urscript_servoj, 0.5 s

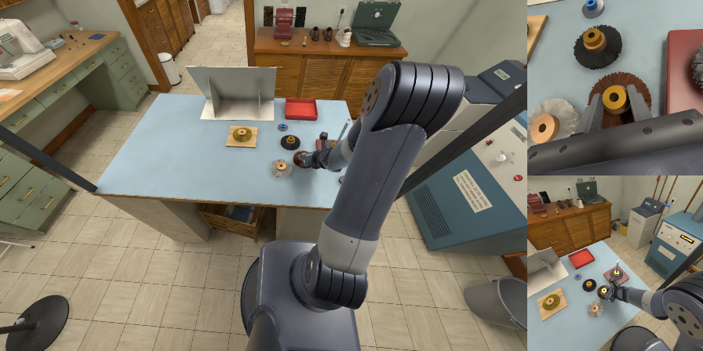R joints 9 38 112 114 24 41, 547 5 874, 65 27 -71, 37 -93 -1, 38. Torso joints 478. Base. Head 4 56. Camera 12 158 1492, 56 4 -83, 7 -100 0
servoj([0.1636, 0.6679, 1.9471, 1.9826, 0.4206, 0.7240])
rq_move(167)
set_torso([0.478])
set_base([0.000, 0.000, 0.0000])
set_head([0.0683, 0.9776])

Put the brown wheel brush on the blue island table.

servoj([0.1625, 0.6659, 1.9497, 1.9896, 0.4199, 0.7173])
rq_move(190)
set_head([0.0670, 0.9756])
